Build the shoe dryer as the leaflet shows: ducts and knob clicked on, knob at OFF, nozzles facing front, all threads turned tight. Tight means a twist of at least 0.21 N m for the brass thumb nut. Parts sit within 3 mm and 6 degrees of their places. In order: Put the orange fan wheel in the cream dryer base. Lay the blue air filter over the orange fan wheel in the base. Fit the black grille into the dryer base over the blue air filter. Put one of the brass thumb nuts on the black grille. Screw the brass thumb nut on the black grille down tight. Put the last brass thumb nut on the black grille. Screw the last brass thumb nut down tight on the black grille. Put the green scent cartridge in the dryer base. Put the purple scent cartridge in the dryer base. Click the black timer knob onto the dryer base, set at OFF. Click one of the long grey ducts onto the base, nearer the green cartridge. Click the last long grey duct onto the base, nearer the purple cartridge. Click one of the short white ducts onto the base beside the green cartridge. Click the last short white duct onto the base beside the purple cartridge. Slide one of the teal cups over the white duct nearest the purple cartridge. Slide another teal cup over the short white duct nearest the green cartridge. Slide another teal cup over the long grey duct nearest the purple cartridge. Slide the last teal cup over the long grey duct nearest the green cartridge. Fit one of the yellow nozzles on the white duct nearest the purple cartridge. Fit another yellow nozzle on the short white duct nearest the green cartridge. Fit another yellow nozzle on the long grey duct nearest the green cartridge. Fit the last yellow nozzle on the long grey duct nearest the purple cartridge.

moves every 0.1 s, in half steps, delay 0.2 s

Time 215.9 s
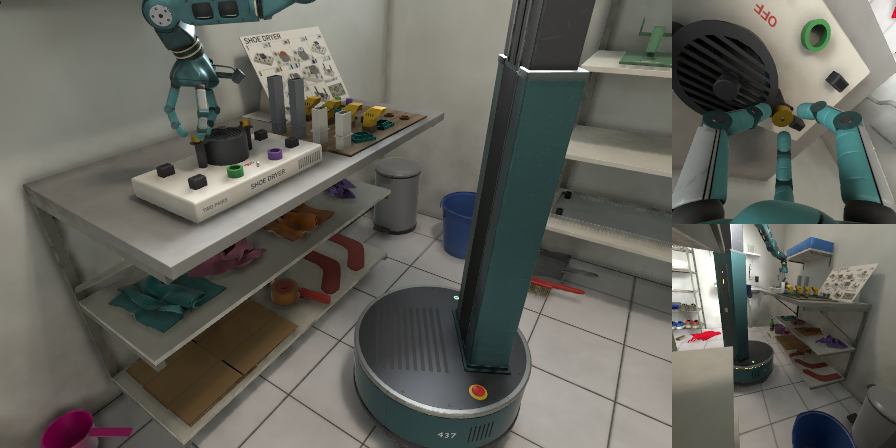C530 R424566468493598480463479409037t500474653i523513653m477513653e487495473

R499500498500386500500
R499502498500386500500
R498502499501384504500
R502506499506384513500
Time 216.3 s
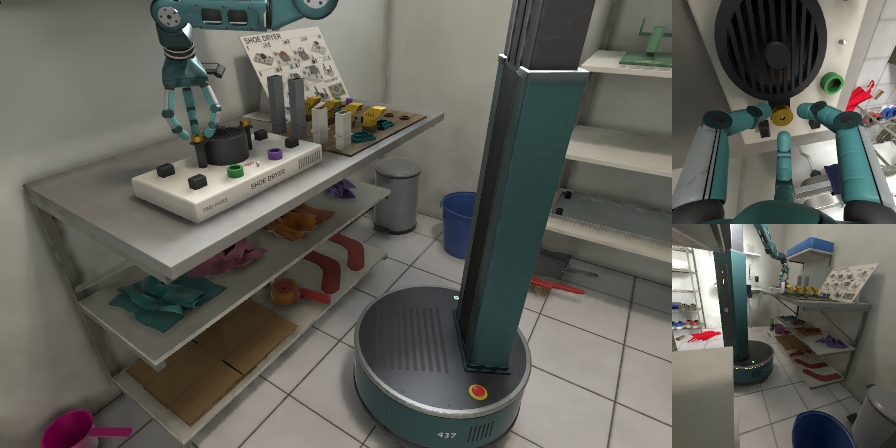C530 R424566468510598481544478413037t500474653i523513653m477513653e491502473

R504508499508394523500
R506508498509434526500
R504504501507476525500
R504504499502496516500
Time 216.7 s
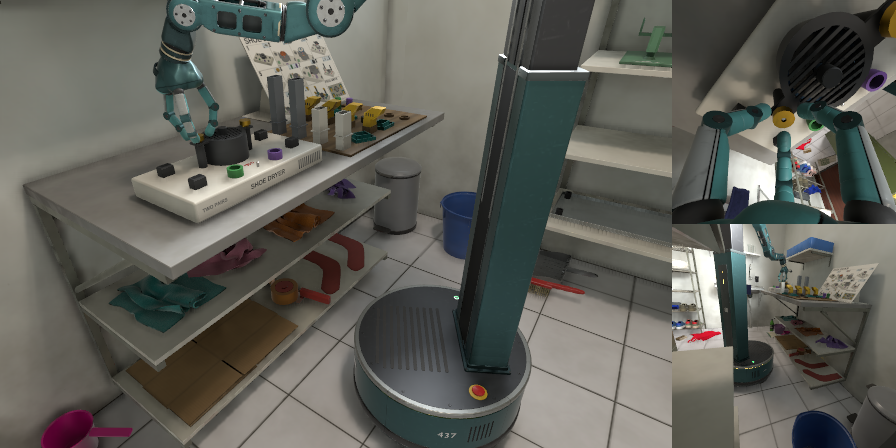C530 R424567468512599496596487474037t500474653i523513653m477513653e500511475

hold
hold
hold
R501500502
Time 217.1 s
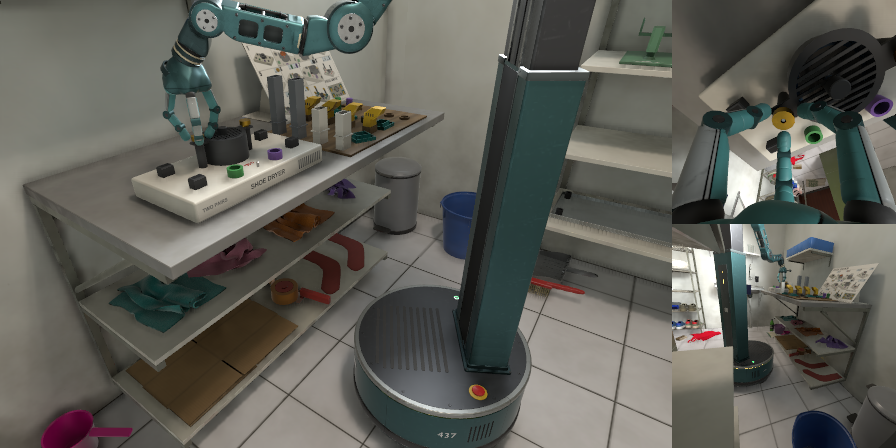C530 R425568468500600500599500485037t500474653i523513653m477513653e507517475

hold
hold
R501500502
hold
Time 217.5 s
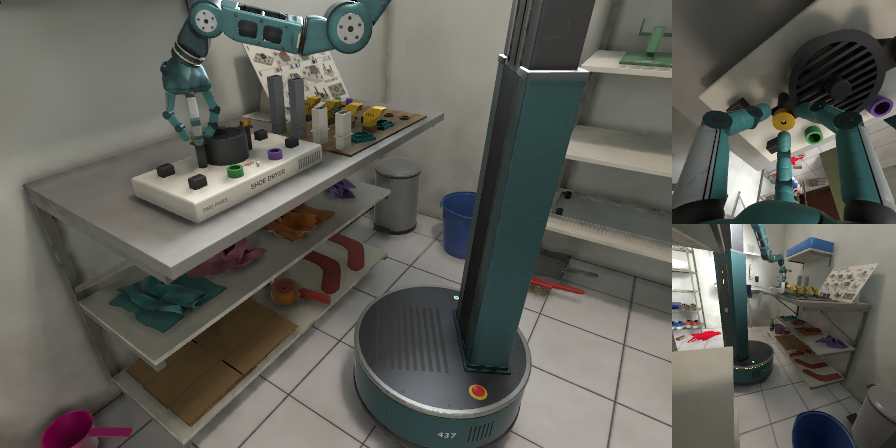C530 R425568468500600500599500484037t500474653i523513653m477513653e507517475

hold
hold
R498500501t500506500i495497500m505497500
Rt500511500i490494500m510494500
Rt500504499i494497498m506497498
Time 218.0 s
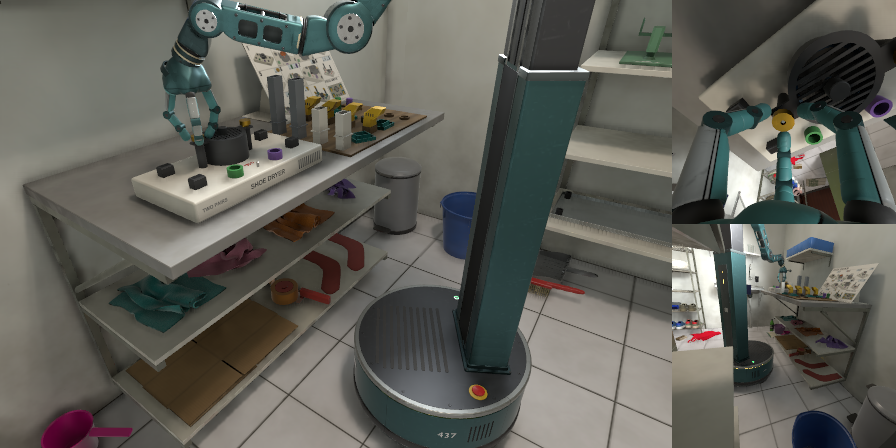C530 R425568468500600500599500484036t500474653i523513653m477513653e507517475

Rt500513493i483490490m517490490
Rt500524486i471483479m529483479
R498498501501504502500t500530481i465480471m536479470
R500496500501522502500i466480472
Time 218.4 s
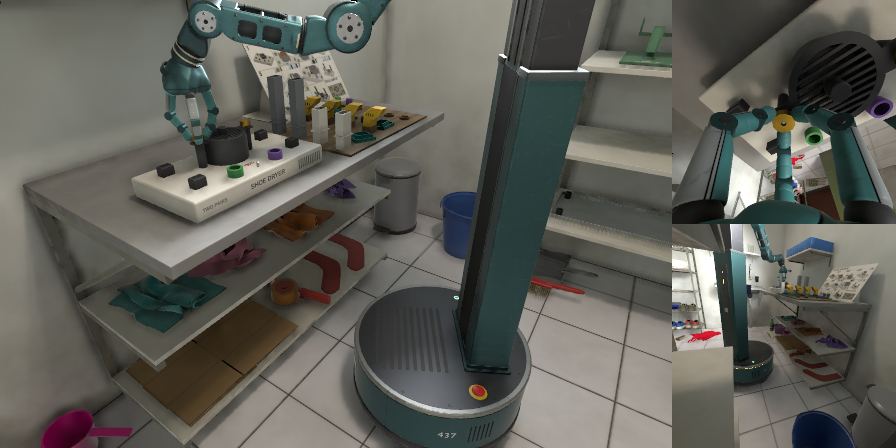C530 R424568469501600500599499484022t500480652i517510652m483510652e507517475

R500496500500544500500t500527483
R500496500500554500500i467481473
R500496500500556500500
R499496498500556500500
